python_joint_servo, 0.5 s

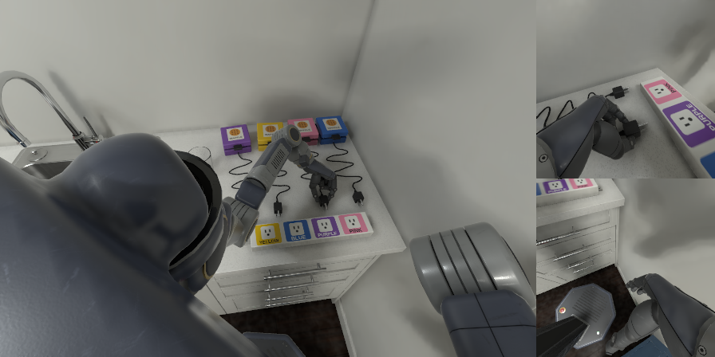R joints -36 78 139 131 138 84 73, 213 -195 59, -45 28 -84, 89 10 -45, 96, tips 15 -12 123, 21 106 124, 4 106 125, -13 107 122, -28 104 102. L joints 36 36 -16 53 54 -87 -50, 520 271 19, -26 -38 -89, -83 56 0, 10, tips 15 -29 124, 16 -64 125, 6 -43 64, -9 -41 57, -21 -41 52. Torso joints 732. Base. Head 48 51. Camera 85 58 677, 42 47 -78, 74 -67 0
right.servo_j([-0.627, 1.364, 2.421, 2.279, 2.412, 1.469, 1.268])
right.gripper.move(0.096)
right.move_thumb(0.015, -0.012, 0.123)
right.move_index(0.021, 0.106, 0.124)
right.move_middle(0.004, 0.106, 0.125)
right.move_ring(-0.013, 0.107, 0.122)
right.move_little(-0.028, 0.104, 0.102)
left.servo_j([0.628, 0.626, -0.286, 0.931, 0.948, -1.526, -0.869])
left.gripper.move(0.010)
left.move_thumb(0.015, -0.029, 0.124)
left.move_index(0.016, -0.064, 0.125)
left.move_middle(0.006, -0.043, 0.064)
left.move_ring(-0.009, -0.041, 0.057)
left.move_little(-0.021, -0.041, 0.052)
torso.move(0.732)
base.move(0.000, 0.000, 0.000)
head.move(0.836, 0.889)

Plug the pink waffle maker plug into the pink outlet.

right.servo_j([-0.626, 1.364, 2.420, 2.279, 2.412, 1.470, 1.267])
left.servo_j([0.629, 0.612, -0.296, 1.008, 0.925, -1.539, -0.839])
left.gripper.move(0.000)
left.move_thumb(0.017, -0.046, 0.118)
left.move_index(0.018, -0.046, 0.119)
left.move_middle(0.006, -0.045, 0.062)
left.move_ring(-0.010, -0.044, 0.056)
head.move(0.835, 0.889)
